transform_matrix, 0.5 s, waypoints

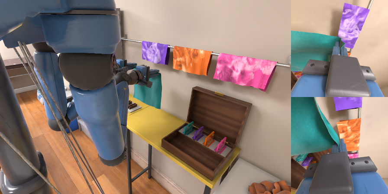R 540 85 414, 99 9 -5, 5 0 100, 6. L 523 269 414, 99 9 -5, 5 0 100, 6. Base. Camera -42 -568 693, 55 71 -44, 79 -61 1
right matrix: -0.089 0.050 0.995 0.540 0.996 0.002 0.089 0.085 0.002 0.999 -0.050 0.414; gripper: 0.006
left matrix: -0.094 0.046 0.995 0.523 0.996 0.003 0.093 0.269 0.001 0.999 -0.046 0.414; gripper: 0.006
base: 0.000 0.000 0.000

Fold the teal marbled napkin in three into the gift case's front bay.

right matrix: -0.091 0.246 0.965 0.556 0.996 0.020 0.089 0.017 0.003 0.969 -0.247 0.389; gripper: 0.000
left matrix: -0.087 0.245 0.966 0.539 0.996 0.021 0.084 0.201 0.001 0.969 -0.246 0.389; gripper: 0.000
